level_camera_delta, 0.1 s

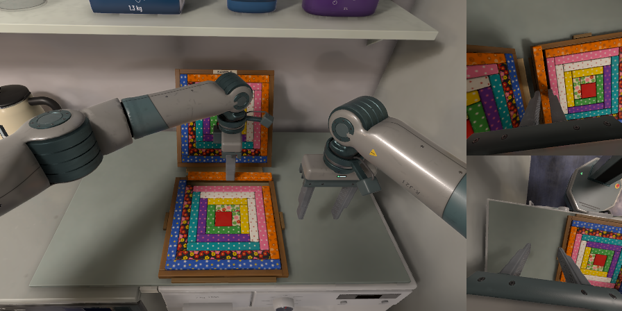R 208 522 357, 0 100 0, -100 0 -2, 70. L 6 574 524, 0 100 0, 2 0 -100, 21. Base. Camera 1492, 2 70 72, 100 -2 0

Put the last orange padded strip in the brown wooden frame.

R500500500500500500500 L499499499500500500489 B500500500
